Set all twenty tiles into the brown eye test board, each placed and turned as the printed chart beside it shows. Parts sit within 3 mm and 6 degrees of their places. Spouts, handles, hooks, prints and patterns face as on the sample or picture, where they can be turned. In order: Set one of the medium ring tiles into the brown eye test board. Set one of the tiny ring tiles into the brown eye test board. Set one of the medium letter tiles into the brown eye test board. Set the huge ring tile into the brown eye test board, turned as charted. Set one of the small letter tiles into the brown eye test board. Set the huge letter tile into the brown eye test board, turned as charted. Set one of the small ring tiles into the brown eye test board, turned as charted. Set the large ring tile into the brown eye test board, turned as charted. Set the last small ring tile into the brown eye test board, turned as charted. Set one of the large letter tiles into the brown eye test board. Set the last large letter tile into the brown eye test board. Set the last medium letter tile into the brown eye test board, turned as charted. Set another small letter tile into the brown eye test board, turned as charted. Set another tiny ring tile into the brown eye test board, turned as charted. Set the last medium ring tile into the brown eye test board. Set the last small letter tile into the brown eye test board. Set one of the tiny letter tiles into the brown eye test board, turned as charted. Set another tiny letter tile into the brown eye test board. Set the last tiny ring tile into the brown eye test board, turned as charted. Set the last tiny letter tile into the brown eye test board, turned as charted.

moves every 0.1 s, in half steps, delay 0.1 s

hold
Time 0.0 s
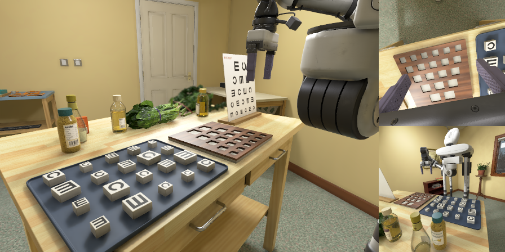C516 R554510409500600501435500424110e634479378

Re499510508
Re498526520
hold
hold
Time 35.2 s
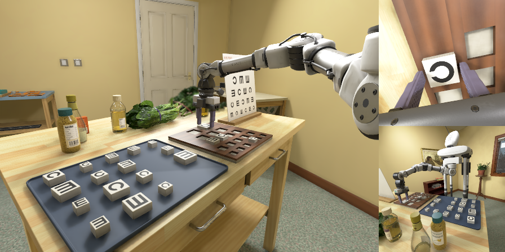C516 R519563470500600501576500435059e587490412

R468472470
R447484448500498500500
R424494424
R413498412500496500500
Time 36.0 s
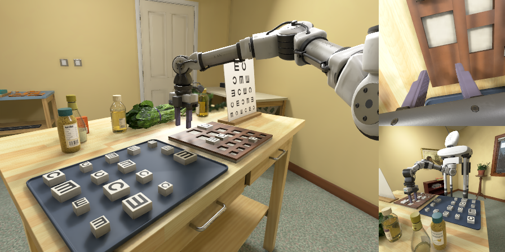C516 R491559442500600501578501438045e573483410

R404500403498498500500
R404502403498496500500
R404502403
R406506407500496500500
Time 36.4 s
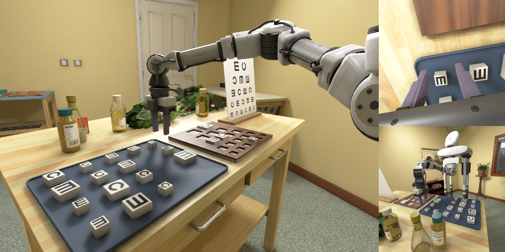C516 R471559422500600501579500439045e558483407

R418508417
R434512433
R457510457
R477508477500498502500
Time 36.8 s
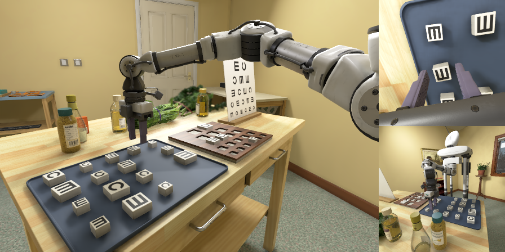C516 R457561408500600501580500440045e545485403

hold
hold
R500500500
hold
hold
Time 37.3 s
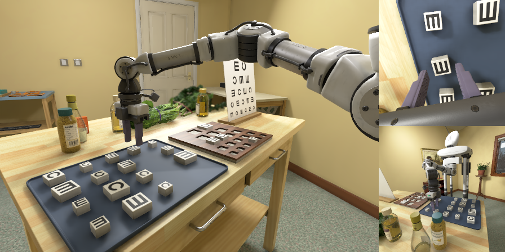C516 R456562407499600501581501441045e545485403

R500514502
R498528502
R498534500
R500528500
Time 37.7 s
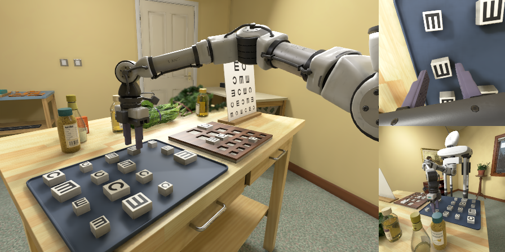C516 R456566407499600501580501441045e544488403

R502516500
hold
hold
R500500500500502500460
R500500500500502500460
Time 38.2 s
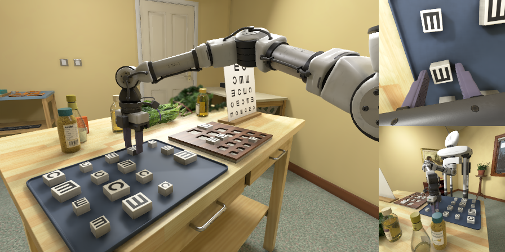C516 R456568407499600501581501441045e544489404

R500500500500500500460
hold
R500500500500500500468
hold
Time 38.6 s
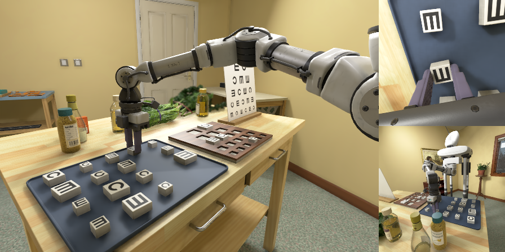C516 R456568407499600501580501440030e544489404

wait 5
R500490500
R502480500
R510466503
R525460505
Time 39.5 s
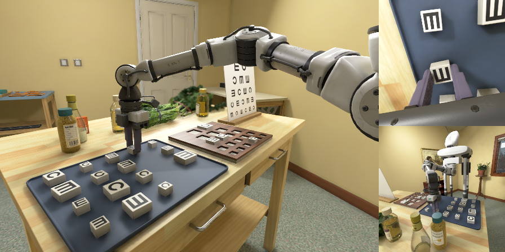C516 R457566407499600501580501440030e545487404

R554462512e556480515
R580472515500502498500e582492526
R603484522e607512536
R616492524e616512530
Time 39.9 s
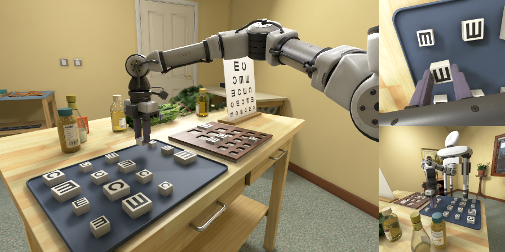C516 R468559410499600501580501439030e560484408

R622500526498502500500
R624500523500504500500e622494508
R624500523e622514506
R622500524500504498500e621516498
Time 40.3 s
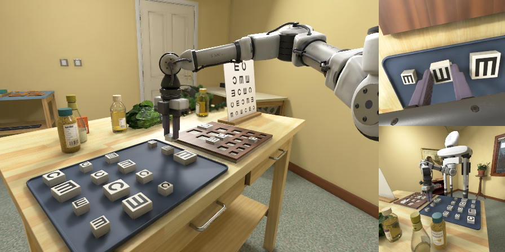C516 R493559415499600501578502438030e585485411

R622502526e617506486
R622500524e614496474
R622502524500502500500
R618504524500504500500
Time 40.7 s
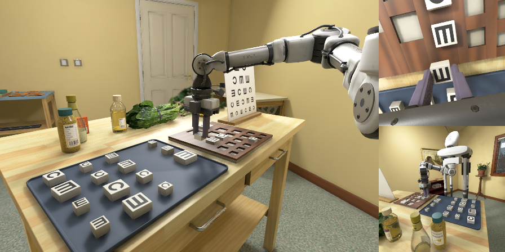C516 R517559420500600501578501437030e609486407

R603510522
R585510516
R554510510
R529508507
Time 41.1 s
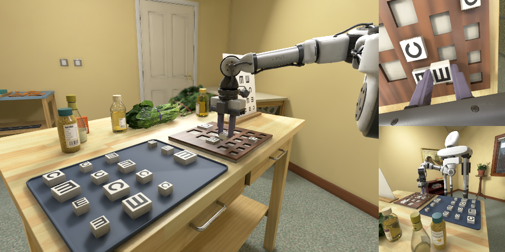C516 R537560424499600501577501436030e624487400

R510504503
hold
R500500500500502500500
hold
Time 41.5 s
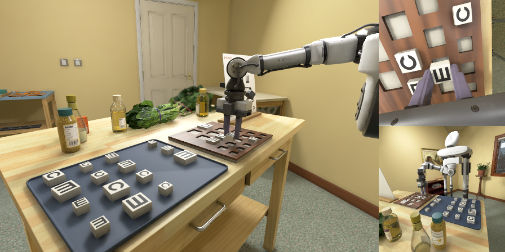C516 R539561424500600501577501436030e625487400

hold
R498510500
R498520498
R500524498
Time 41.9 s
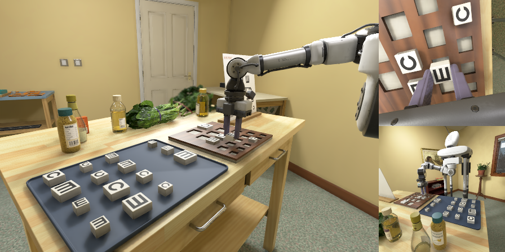C516 R539562424500600501576501435030e625487400

R500520500
R500516500
R500514500
hold
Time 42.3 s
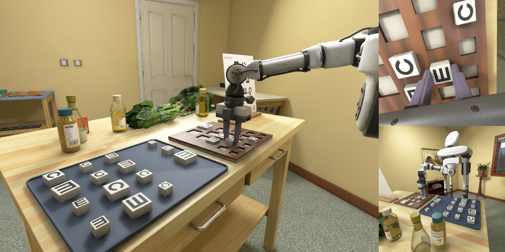C516 R539566424500600501576501435030e624489401

hold
hold
R500502500500500500510
R500502500500500500508
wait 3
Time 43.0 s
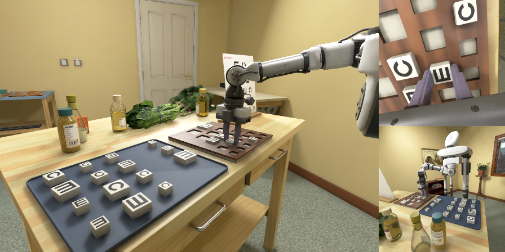C516 R539567424500600501576501435034e624489401

hold
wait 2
R500488500
R498476500
R496466498500496500500
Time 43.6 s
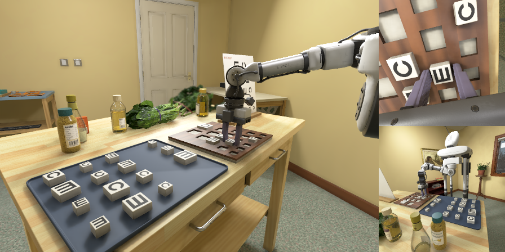C516 R539566424500600501576501435038e624488401

R491464493500490500520
R478470485500474500500
R460484473500456500500
R445494460498438498500
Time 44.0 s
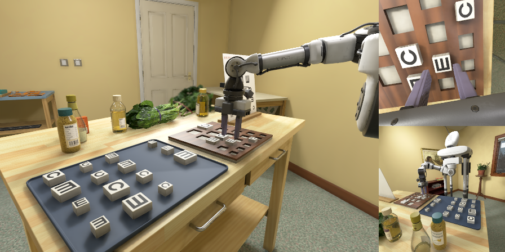C516 R536560422499600501583501445045e622486401

R434500454500426498500
R428500450500420500500
R428500450500418500500
R428500450500418500500
